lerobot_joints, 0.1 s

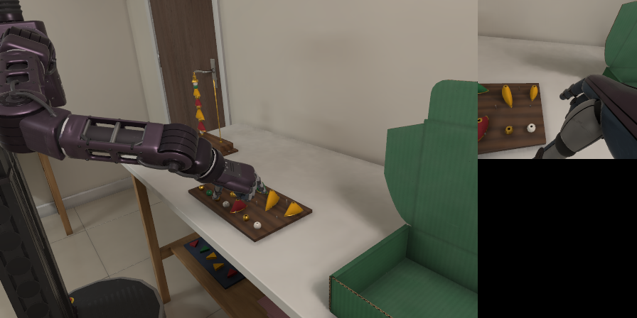R joints -27 69 24 68 111 -46 -13, 385 -560 133, 21 44 -87, 91 -42 0, 61, tips 13 -11 103, 13 89 104, 5 36 63, -9 34 56, -18 33 50. Torso joints 712. Base. Camera 110 -1112 458, 42 83 -38, 87 -48 -9
{"j1.pos": -27.0, "j2.pos": 69.2, "j3.pos": 23.6, "j4.pos": 68.1, "j5.pos": 111.4, "j6.pos": -45.7, "j7.pos": -12.8, "grip.pos": 75, "thumb_x.pos": 12.7, "thumb_y.pos": -10.6, "thumb_z.pos": 103.2, "index_x.pos": 12.9, "index_y.pos": 88.8, "index_z.pos": 103.9, "middle_x.pos": 5.2, "middle_y.pos": 36.5, "middle_z.pos": 62.5, "ring_x.pos": -8.6, "ring_y.pos": 34.0, "ring_z.pos": 55.5, "little_x.pos": -18.0, "little_y.pos": 32.7, "little_z.pos": 50.1, "t1.pos": 711.7, "forward.pos": 0.0, "left.pos": 0.0, "turn_left.pos": 0.0}

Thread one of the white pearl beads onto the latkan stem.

{"j1.pos": -26.2, "j2.pos": 69.0, "j3.pos": 22.6, "j4.pos": 67.9, "j5.pos": 111.2, "j6.pos": -45.2, "j7.pos": -12.3, "grip.pos": 73, "thumb_x.pos": 12.6, "thumb_y.pos": -7.5, "thumb_z.pos": 103.7, "index_x.pos": 12.9, "index_y.pos": 85.9, "index_z.pos": 104.5, "middle_x.pos": 4.9, "middle_y.pos": 36.2, "middle_z.pos": 62.8, "ring_x.pos": -8.6, "ring_y.pos": 33.6, "ring_z.pos": 56.1, "little_x.pos": -17.6, "little_y.pos": 32.5, "little_z.pos": 50.1, "t1.pos": 711.6, "forward.pos": 0.0, "left.pos": 0.2, "turn_left.pos": 0.0}
